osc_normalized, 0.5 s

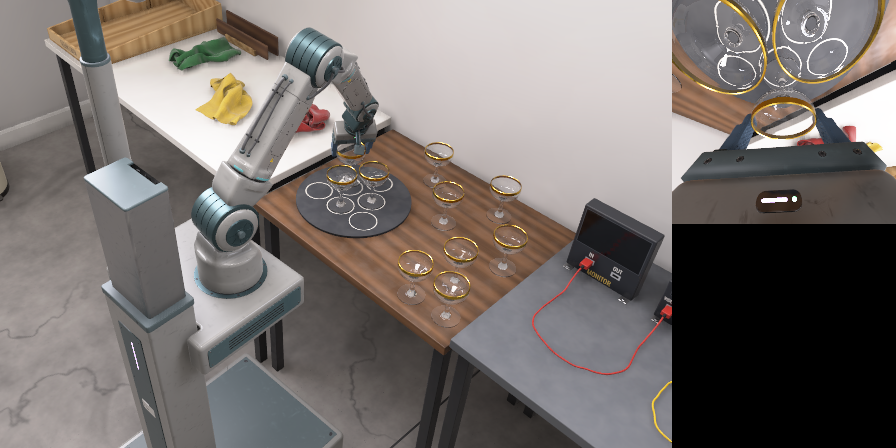R 601 127 132, 25 34 -91, -80 60 0, 84. Base. Camera -602 -916 1220, 56 51 -65, 69 -73 3

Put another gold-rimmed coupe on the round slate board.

[-0.016, -0.019, -0.117, 0.000, 0.000, 0.000, -0.34, 0.000, 0.000, 0.000]
